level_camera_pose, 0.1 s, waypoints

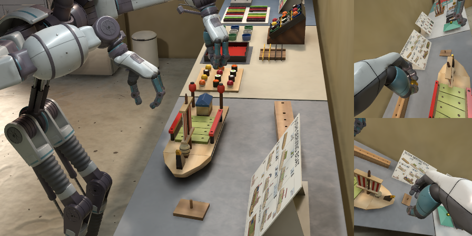R -136 660 1454, -1 100 0, 91 0 -41, 36, tips 21 30 153, 34 86 155, 9 86 154. L 107 646 1728, 0 100 0, -47 0 88, 11, tips 22 -39 153, 34 -71 154, 10 -71 155. Base. Camera 1000, -3 45 89, 100 6 0
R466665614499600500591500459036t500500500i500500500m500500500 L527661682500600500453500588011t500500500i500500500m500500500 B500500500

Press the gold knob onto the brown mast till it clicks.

R466665614500600500592500460036t500499500i500500499 L512662668500600500467500594000t502477492i497510496m498512494
